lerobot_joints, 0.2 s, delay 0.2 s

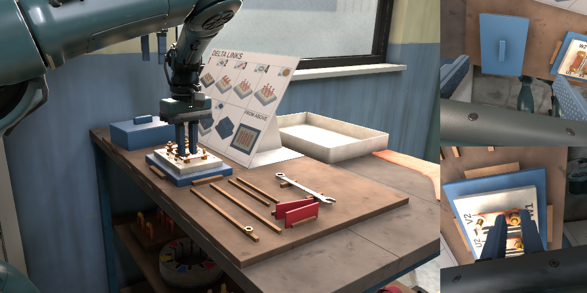R joints 106 5 -117 86 -71 67 159, 449 24 81, 0 0 -100, -100 -7 0, 19. L joints 108 52 -89 83 -81 107 -147, 498 321 266, 0 0 -100, 0 -100 0, 110. Torso joints 386. Base. Camera 79 -711 355, 50 81 -31, 85 -53 0
{"right_j1.pos": 106.2, "right_j2.pos": 4.9, "right_j3.pos": -116.6, "right_j4.pos": 85.9, "right_j5.pos": -70.6, "right_j6.pos": 67.3, "right_j7.pos": 159.1, "right_grip.pos": 17, "left_j1.pos": 107.9, "left_j2.pos": 51.8, "left_j3.pos": -88.6, "left_j4.pos": 83.3, "left_j5.pos": -80.5, "left_j6.pos": 106.5, "left_j7.pos": -147.0, "left_grip.pos": 100, "t1.pos": 385.8, "forward.pos": 0.0, "left.pos": 0.0, "turn_left.pos": 0.0}

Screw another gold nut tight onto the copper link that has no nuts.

{"right_j1.pos": 103.6, "right_j2.pos": 5.8, "right_j3.pos": -113.1, "right_j4.pos": 85.7, "right_j5.pos": -74.0, "right_j6.pos": 70.6, "right_j7.pos": 122.0, "right_grip.pos": 17, "left_j1.pos": 107.9, "left_j2.pos": 51.8, "left_j3.pos": -88.6, "left_j4.pos": 83.3, "left_j5.pos": -80.5, "left_j6.pos": 106.5, "left_j7.pos": -147.0, "left_grip.pos": 100, "t1.pos": 385.8, "forward.pos": -0.1, "left.pos": -0.2, "turn_left.pos": 0.0}
